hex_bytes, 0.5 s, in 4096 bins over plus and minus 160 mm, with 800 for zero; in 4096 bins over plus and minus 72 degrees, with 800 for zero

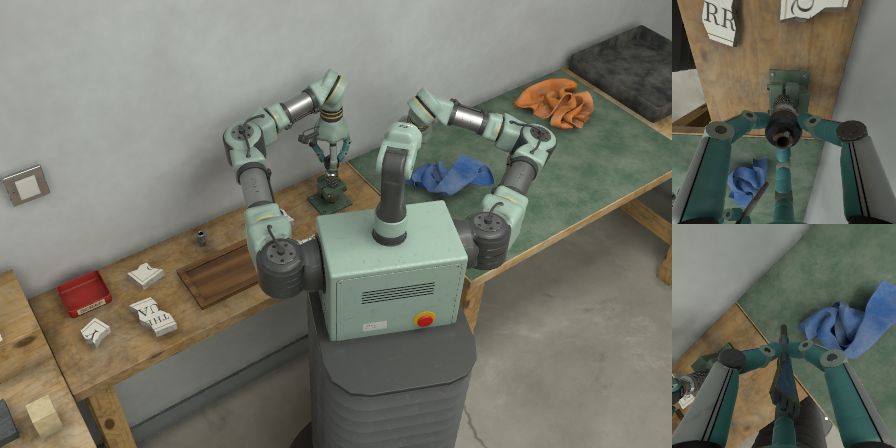R 198 1301 1600, -11 89 45, 76 37 -53, 7, tips 0 -11 146, 10 6 146, -10 6 146. L -8 1312 1550, 0 100 0, -92 0 40, 35, tips 0 25 146, 22 -13 146, -22 -13 146. Base. Camera 1478, 0 71 71, 100 0 0

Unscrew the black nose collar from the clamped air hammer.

800800800800800800FFF8008008008008008008008008007F78017E87FE7FE176DC18008008008008008007F480780C800800800
